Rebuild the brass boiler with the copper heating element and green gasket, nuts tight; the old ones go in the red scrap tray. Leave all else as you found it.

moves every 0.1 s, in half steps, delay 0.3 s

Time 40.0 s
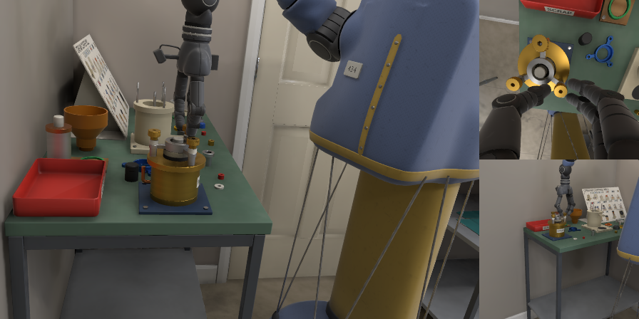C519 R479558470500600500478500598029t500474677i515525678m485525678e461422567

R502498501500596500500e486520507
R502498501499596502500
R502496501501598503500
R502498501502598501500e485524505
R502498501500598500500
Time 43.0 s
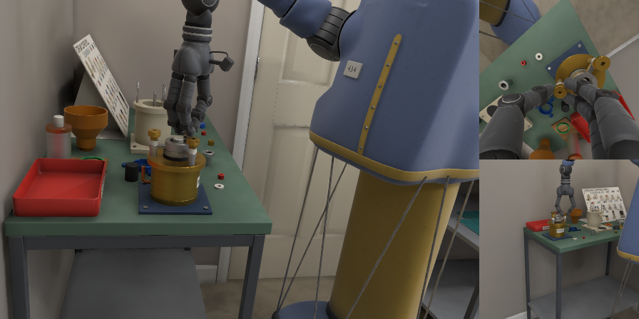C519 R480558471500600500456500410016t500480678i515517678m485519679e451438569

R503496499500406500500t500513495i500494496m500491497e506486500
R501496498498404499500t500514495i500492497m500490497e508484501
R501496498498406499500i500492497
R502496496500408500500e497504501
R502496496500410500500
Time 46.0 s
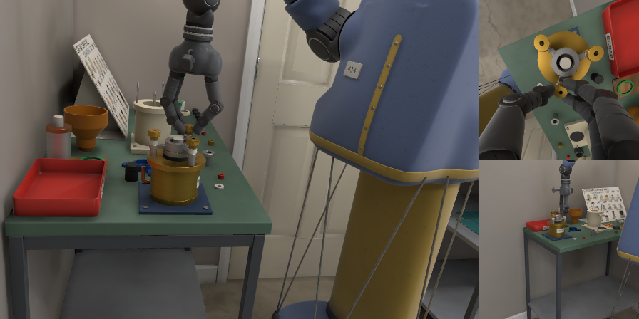C519 R480558470500600500400500509012t500482677i515515678m485517678e471411563

R503492499
Rt500509497i500493498m500493498
hold
hold
R503482499m500493497
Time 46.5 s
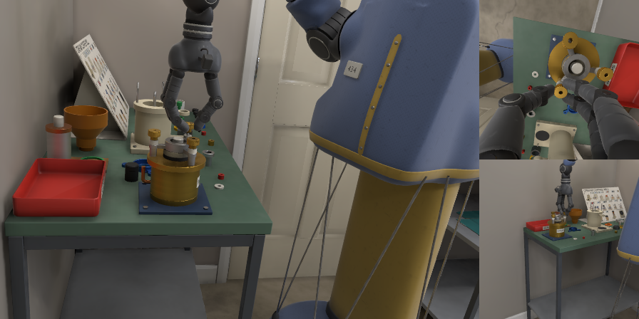C519 R480557471500600500406500466012t500482677i515515678m485517678e474408562

R502466501500504500500e512486513
R502464505500518500500e509486519
R503472510500530500500
R499490519500536500500t500509496
R496506526502538501500t500510496i500492497m500492497e466532529
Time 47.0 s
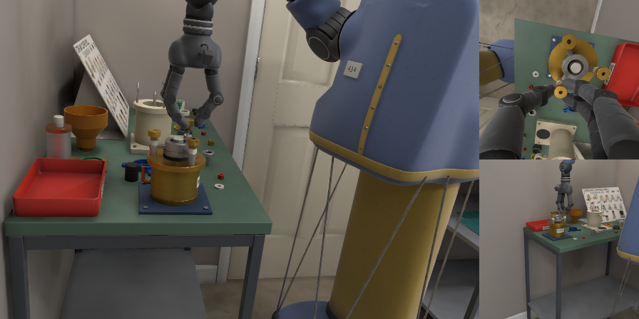C519 R480553471500600500405500468012t500482677i515516678m485517679e475406564

R495524533502538501500t500512495i500491496m500491496e447552534
R496538535500536500500i500490496m500490496e437568537
R496552537500536500500e434576534
R496562537502536501500t500510496i500492497m500492497e445570523
R496576535501536503500t500509497i500493498m500493498e456562512
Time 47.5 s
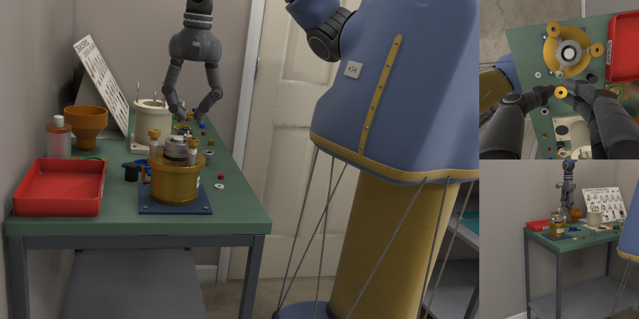C519 R479553476500600500400500499012t500482677i515516678m485517678e470411572

R498586532501536503500t500510496i500492497m500492497e460560503
R498592525500536500500t500509497m500493498e459564494
R501594520500534500500t500510496m500492497e459570490
R502580512499526502500t500511496i500491497m500491497e457578495
R502558505499516502500t500512495i500490496e460580503
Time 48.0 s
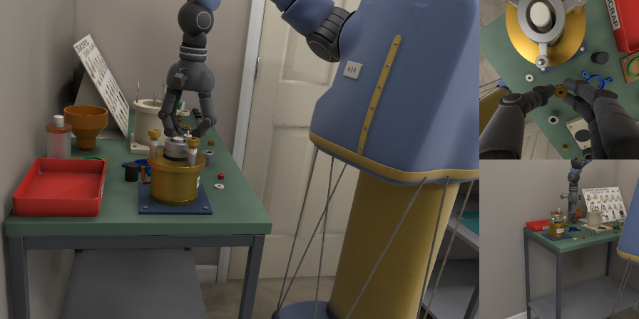C519 R477572486500600500406500533012t500482677i515516678m485517678e456428576

R502538501500508500500e472558504
R502524501t500510496i500492497m500492497
R504510500t500508497i500493498m500493498
R504500500499500502500
Rt500509496i500492497m500492497
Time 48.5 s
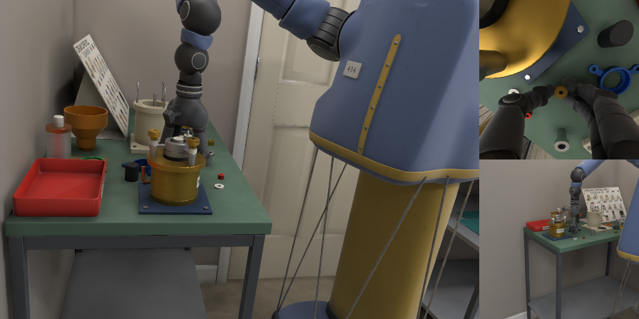C519 R476592489501600500414500552012t500482677i515515678m485517678e447446575

R503500499t500511496i500491496m500491497
Rt500508497i500493497m500493498
Rt500503499i500498499m500498499
Rt500499500i500501500m500501500
Rt500498500i500502500m500502500
Rt500497500i500503500m500503500
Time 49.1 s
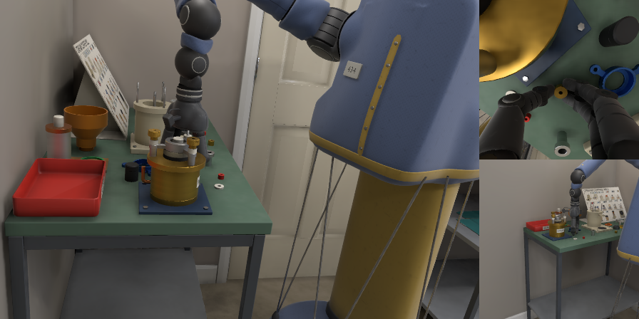C519 R476593489500600500415500552013t500481677i515516678m485518678e446447574

Rt500496500i500504500m500505500
Rt500492500i500508500m500507500
Rt500492500m500507500
Rt500493500i500504500
Rm500504500
R503496499t500499500m500501500
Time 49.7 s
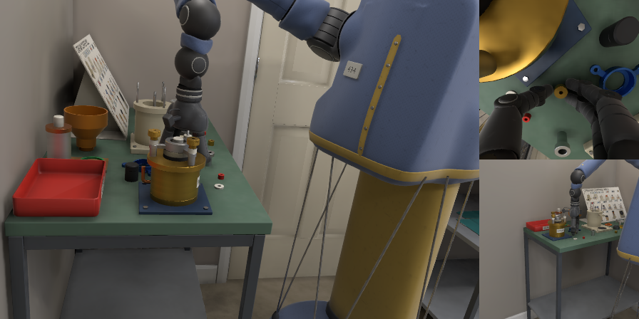C519 R476593489500600500415500552025t500476676i515523678m485523678e446447574

R503480499t500504499i500498499m500497499
R503462499t500509498i500494499m500493499
R503444499t500512497i500492498m500490498
R503432499500506500500t500499501i500501501m500501501
R503418499500532500500i500505501m500503501e520458530
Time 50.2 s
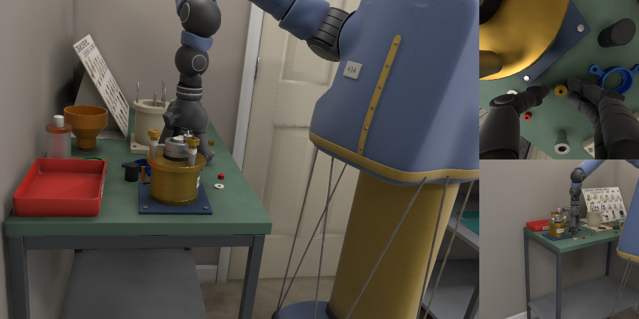C519 R476591489500600500415500552029t500473676i515524677m485525677e447447575

R502410496500560500500e519462532
R499416491502580501500e508484529
R496430488503592499500e503496519
R494442482503596499500e503492508
R496448479502596501500e504490500
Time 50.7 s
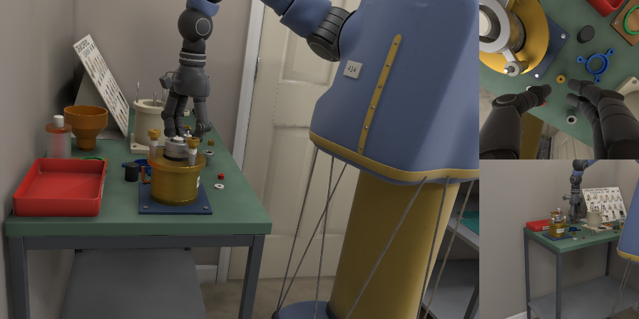C519 R476571489500600499434500575027t500475676i515524678m485524678e451436582

R496452477502598501500e503494497
R494456474502600501500e503496493
R492462471500602500500e501500487
R490466466499602502500e499504482
R490470466501602503500e496506479
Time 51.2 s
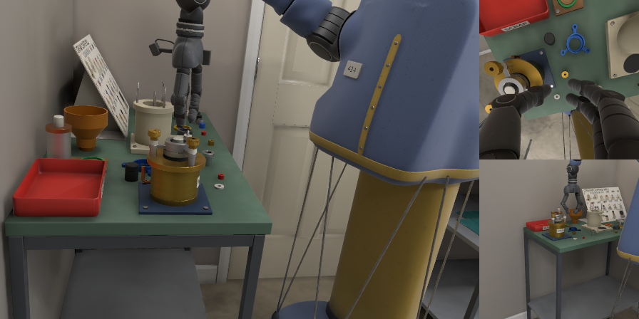C519 R474556484500600500519500598028t500474676i515525678m485524678e453433584

R490476466502600501500e495510474
R489480463500602500500e494512474
R489484463500602500500e494514474
R490486461499602502500e492516471
R491492464501602503500e491520470
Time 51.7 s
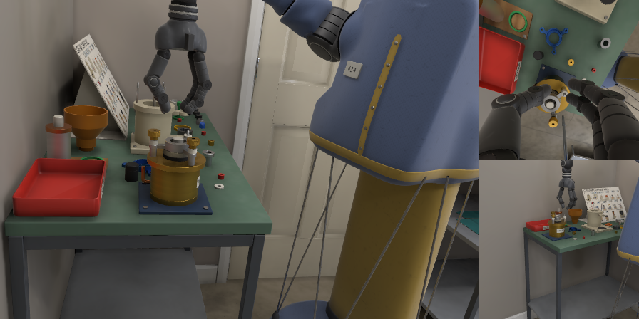C519 R471548475500600500591500542028t500474676i515525678m485524678e453433579

R490494466502602501500e491522470
R490498466500602500500e490524472
R491502468499602502500e490526472
R492502471499600502500e490526477
R494504474499598502500e489526478
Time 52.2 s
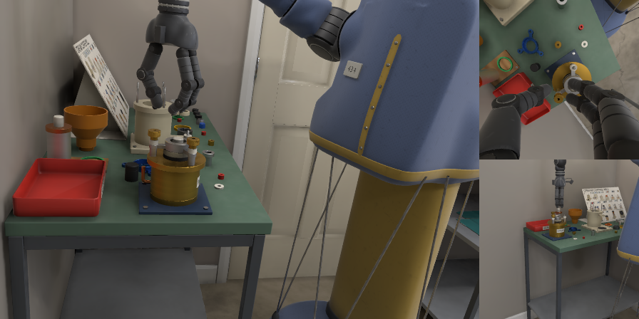C519 R467546465501600501587500450028t500474676i515525678m485524678e452437571

R495506476499598502500e489528478
R497506481500594500500e496514483
R499508487500590500500e497510486
R498508488499588502500e503498488
R501516492499588502500e518470488
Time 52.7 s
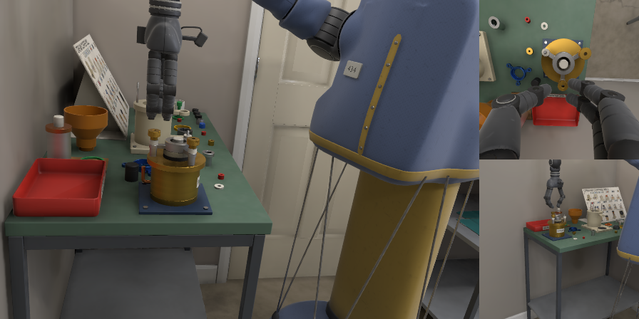C519 R465548458500600500512500401028t500474676i515525678m485524678e449443564

R502522494500570500500e516472492
R503526499500536500500e500500494
R502532501e490520498
R502530501
R503518499
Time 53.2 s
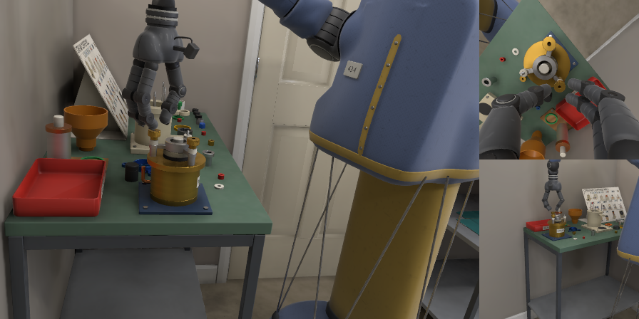C519 R464553456500600500443500418028t500474676i515525678m485524678e452439560

hold
R504498500
hold
hold
R502498501500498500500t500504500i500496500m500496500
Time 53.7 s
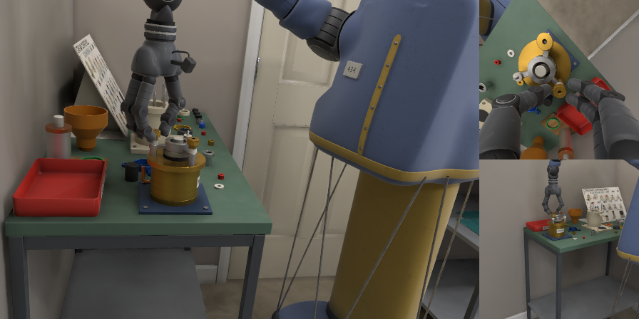C519 R464558456500600500442500419028t500474676i515525678m485524678e451442559

R504498502500496500500
R504498502500494500500t500504500i500496500m500496500
R502498501500490500500t500504500i500496500m500496500
R503498499500480500500t500504500i500496500m500496500
R503498499500464500500t500499500i500496500m500495500
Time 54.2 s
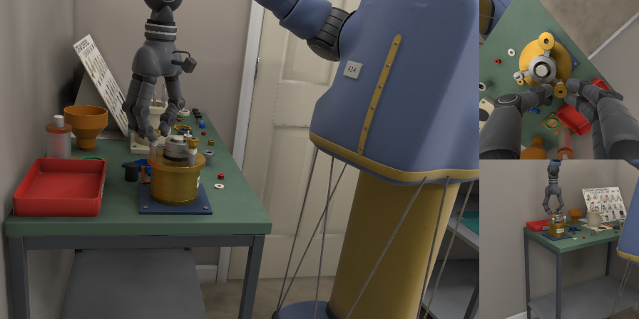C519 R464559456500600500443500418021t500478676i515522678m485521678e451442560

R502498501500438500500t500499500i500495500m500501500e507486499
R502498501500414500500t500504499i500499499m500498499
R503496499500406500500t500510497i500495498m500495498e512478496
R503496499500402500500t500514495i500492496m500490496
R503496499500402500500i500491496e513476495
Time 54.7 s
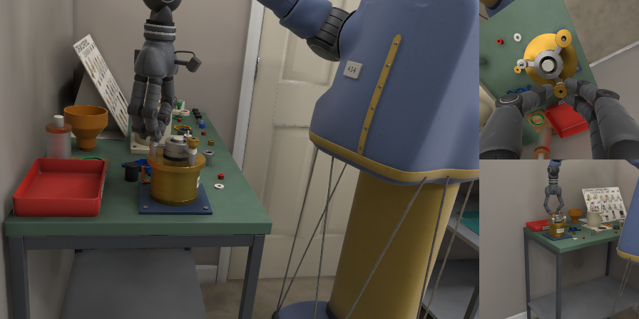C519 R463559457500600500478500403017t500478677i515518678m485518678e451440560

R501496498500402500500t500513495i500491497m500490497
R503496499498402499500m500490497e515476495
R503496499498402499500
R503496499500402500500
R503496497500402500500e520476489
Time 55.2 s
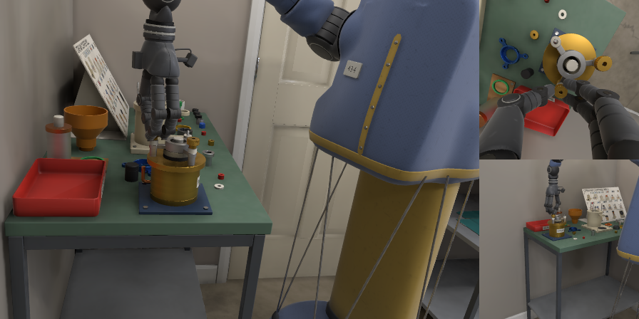C519 R463559456500600501563500423012t500482676i515516677m485517677e455433558

R505496498500402500500
R505496498500402500500e520474489
R505496498500402500500
R505496498500402500500e520476489
R504496500500400500500
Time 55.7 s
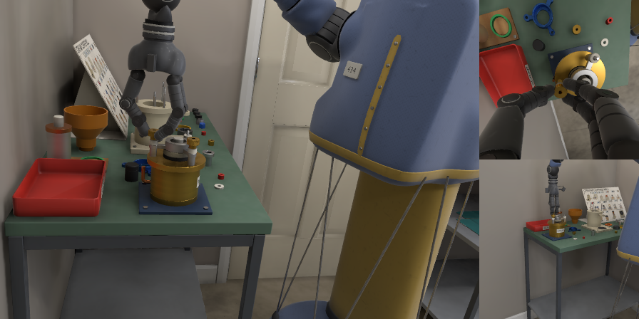C519 R463559456500600500600500503012t500481676i515516677m485516678e461426556

R506496500500398500500e522474488
R506496500498396499500
R506496500498398499500i500494498e528472485
R506496502500398500500
R506496500500398500500
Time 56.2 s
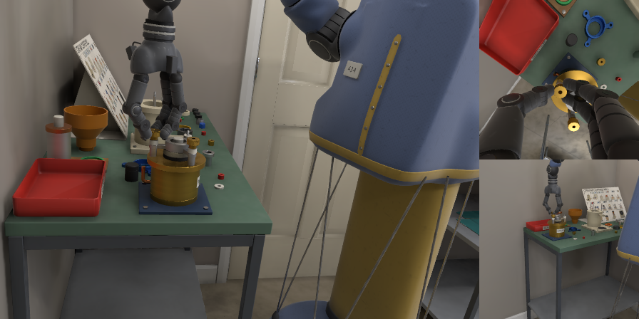C519 R463558455500600500556500583012t500481676i515515677m485516678e467418553

R506496502500398500500e527478481
R506496502500396500500
R506496502500396500500e531476478
R505496504500398500500
R505496504500400500500e533478477
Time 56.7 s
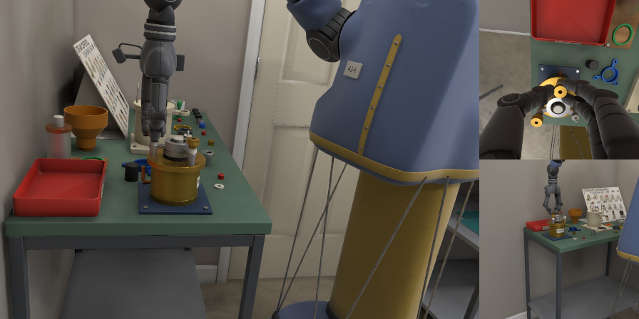C519 R464558455500600500465500594012t500481676i515516677m485516678e475410549

R503496503500398500500
R503496503500398500500
R503496503501402498500
R500496504500404500500e514494486
R501496503500430500500e500502496
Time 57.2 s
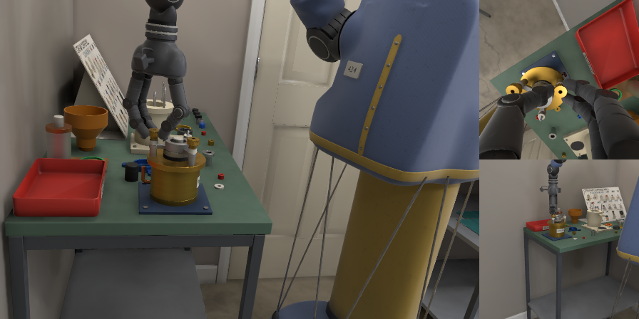C519 R464558456500600500403500525012t500482676i515516677m485516678e485403544

R501496503500468500500
hold
hold
R503498499500500500500
hold
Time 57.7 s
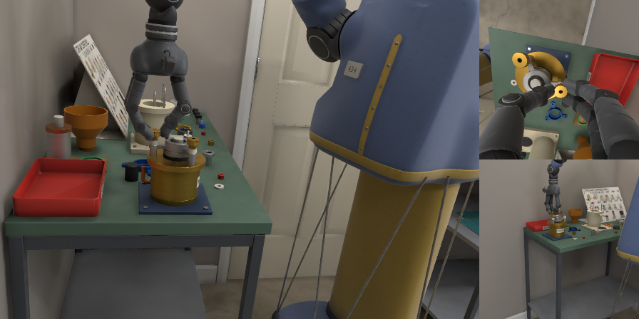C519 R464558456500600500406500466012t500482676i515516678m485516678e489400542

hold
hold
R503498499500500500500
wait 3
R503496499500504500500t500511495e488510502
R502496501502508501500t500505498i500497499m500496499e477516508
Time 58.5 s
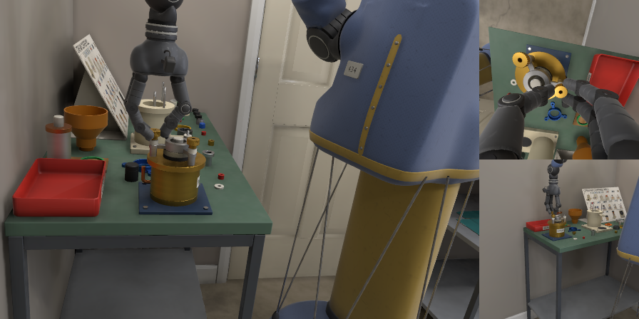C519 R464558456500600500406500466012t500482676i515516678m485516678e489400542

R502496501502516501500t500499500i500501500m500501500e463526515
R503496499500528500500t500498500i500502500m500502500e446538526
R503498499500558500500t500497500i500503500m500503500e418564542
R503498499500584500500t500497500i500504500m500504500e422568537
R503500499502596501500t500495500i500506500m500506500
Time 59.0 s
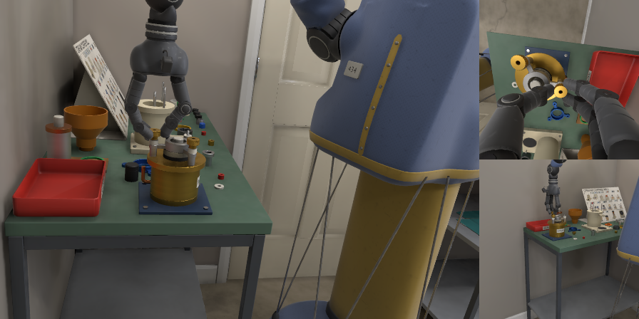C519 R464558456500600500403500474015t500480677i515517678m485517678e485403544

R506498496502600501500t500496500i500506500
R507496494501600503500t500497500i500503500
R502496496501600503500t500499500
R501498498500600500500e473532508
R500500500500600500500
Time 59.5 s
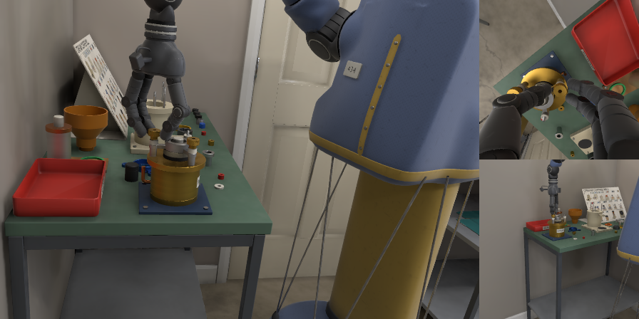C519 R464558456500600500415500552027t500474677i515524678m485524678e469416552

R503498499500598500500
R501498498502600501500e475532507
R501498498502598501500
R503498499502598501500
R502498501499598502500e480530507
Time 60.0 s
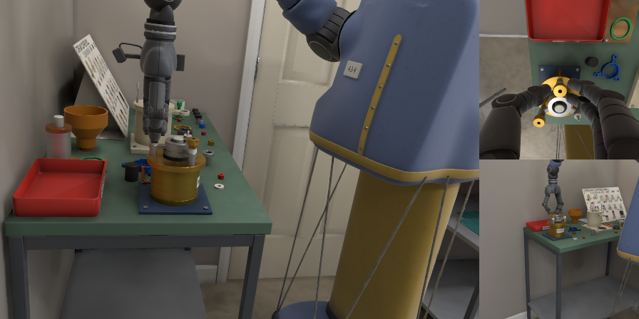C519 R464558456500600500491500600028t500474677i515524678m485525678e462424555

R502498501499598502500
R502496501502600501500
R502498501502600501500e481528503
R503500499500596500500
R504498500500590500500e492512503
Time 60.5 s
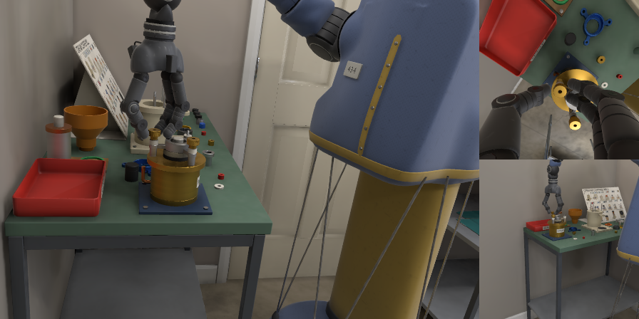C519 R463558456500600500574500567028t500474677i515524678m485525678e457431558

R504498502500590500500
R504496502502592501500e491516501
R504498502502598501500
R503498499500598500500e486526503
R504500502500598500500
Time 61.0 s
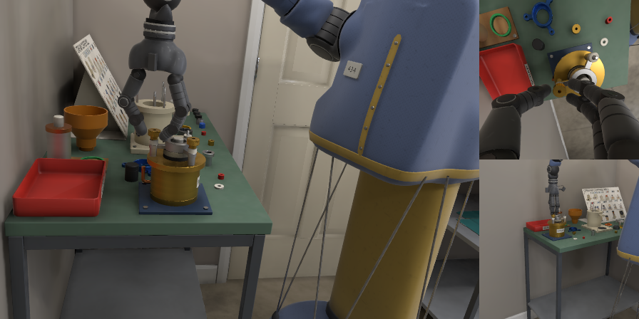C519 R463558456500600500599500486028t500474677i515524678m485525678e454436559

R504498502502598501500
R504496500502596501500e487526501
R505498498500594500500
R504498500499594502500e490520503
R504498500500592500500
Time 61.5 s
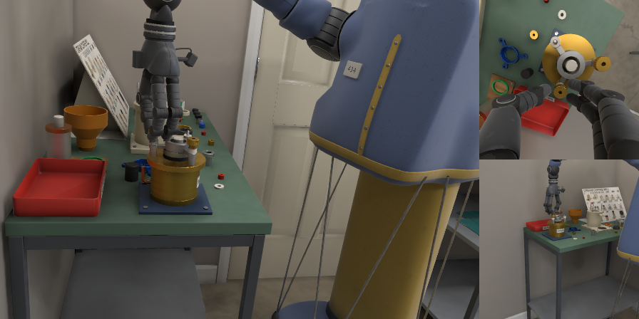C519 R463558456500600500548500412028t500474677i515524678m485525678e450443560

R504496500500560500500
R503498499502522501500
hold
hold
R504498500500496500500t500504500i500497500m500496500e503492503
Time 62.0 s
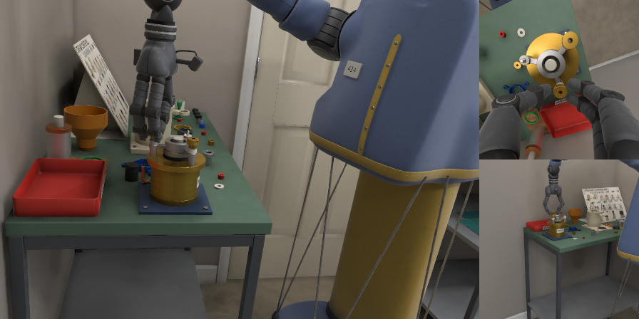C519 R464558456500600500480500402028t500474677i515524678m485525678e448448561

Rt500505500i500496500m500495500e506486500
R502496501500494500500t500505500i500496500m500495500e509480499
R502498501500490500500t500505500i500496500m500495500e509480499
R503496499500478500500t500505500i500496500m500495500e506486500
R503498499500464500500t500500499i500496501m500499500
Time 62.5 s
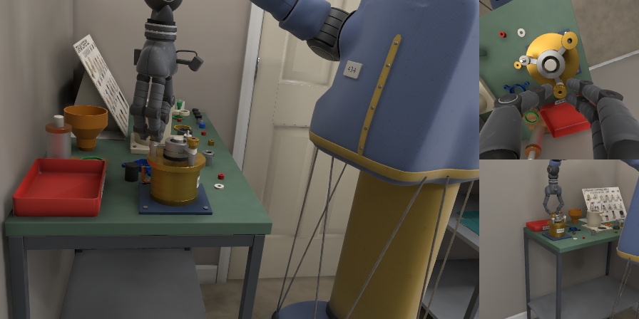C519 R464558456500600500481500402021t500478677i515522678m485521678e449446560

R501498498500438500500t500499499i500496500e506488500
R501498498498416499500i500495500
R503496499500404500500i500498500e512478498
R503496499500402500500t500504499i500497499m500496499
R503496499500404500500t500509497i500494497m500493497
